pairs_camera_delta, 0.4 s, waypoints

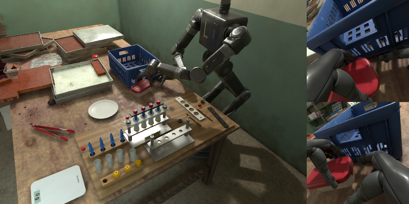R 21 -152 1522, -74 67 -5, -52 -53 66, 96, tips 15 -12 123, 24 105 124, 6 106 125, -10 40 67, -22 39 60. L -57 -147 1507, 5 74 67, 74 42 -52, 96, tips 15 10 124, 21 -104 124, 4 -103 125, -13 -102 122, -28 -100 104. Base. Camera 886, 1 -78 -62

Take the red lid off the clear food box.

R: position x=+0 y=+0 z=+0 thumb thumb_x=+0 thumb_y=+0 thumb_z=+0 index index_x=+0 index_y=+0 index_z=+0 middle middle_x=+0 middle_y=+0 middle_z=+0 ring ring_x=-1 ring_y=+0 ring_z=+0 little little_x=+0 little_y=+0 little_z=+0 | L: position x=+0 y=+1 z=-1 rotation rx=+0.0 ry=+0.6 rz=+0.4 grip=-18 thumb thumb_x=+1 thumb_y=-51 thumb_z=+0 index index_x=-1 index_y=+29 index_z=+4 middle middle_x=+0 middle_y=+14 middle_z=+1 ring ring_x=+0 ring_y=+8 ring_z=+2 little little_x=+1 little_y=+1 little_z=+1 | base forward=+0 left=+0 turn_left=+0.0
